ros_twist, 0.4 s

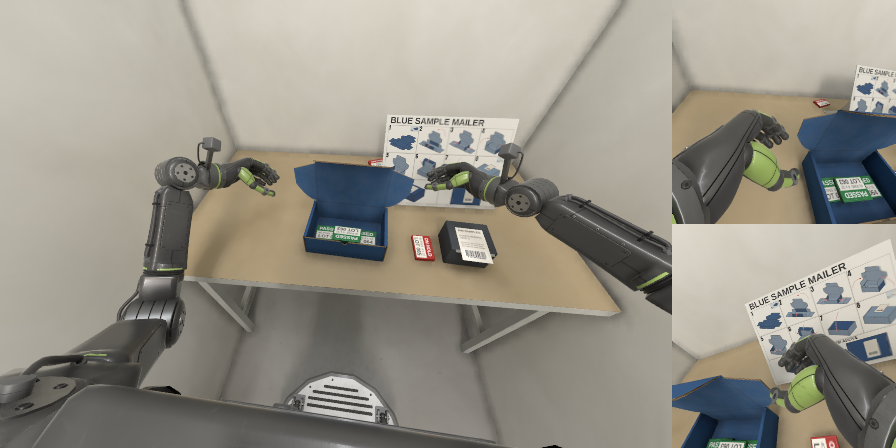R 621 -193 200, 24 83 -50, 96 -28 -1, 35, tips 15 22 124, 21 72 126, 4 72 126, -12 73 122, -27 74 109. L 573 245 183, 13 -73 -67, -99 -15 -3, 48, tips 15 -15 124, 21 -77 125, 4 -78 126, -13 -78 122, -27 -79 109. Base. Head 7 49. Camera 99 9 583, 65 8 -75, 12 -99 0

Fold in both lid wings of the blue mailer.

right_twist: {linear: {x: 0.017, y: 0.111, z: -0.028}, angular: {x: 0.00, y: 0.00, z: 0.10}}
right_gripper: {position: 0.035}
right_thumb: {thumb_x: 0.000, thumb_y: 0.000, thumb_z: 0.000}
right_index: {index_x: 0.000, index_y: 0.000, index_z: 0.000}
right_middle: {middle_x: 0.000, middle_y: 0.000, middle_z: 0.000}
right_ring: {ring_x: 0.000, ring_y: 0.000, ring_z: 0.000}
right_little: {little_x: 0.000, little_y: 0.000, little_z: 0.000}
left_twist: {linear: {x: 0.135, y: -0.084, z: 0.035}, angular: {x: -0.48, y: -0.01, z: -0.03}}
left_gripper: {position: 0.039}
left_thumb: {thumb_x: 0.000, thumb_y: -0.004, thumb_z: 0.000}
left_index: {index_x: 0.000, index_y: 0.003, index_z: 0.000}
left_middle: {middle_x: 0.000, middle_y: 0.003, middle_z: 0.000}
left_ring: {ring_x: 0.000, ring_y: 0.006, ring_z: 0.000}
left_little: {little_x: 0.000, little_y: 0.008, little_z: -0.001}
cmd_vel: {linear: {x: 0.000, y: 0.000}, angular: {z: 0.000}}
head: {pan: 0.00, tilt: 0.00}
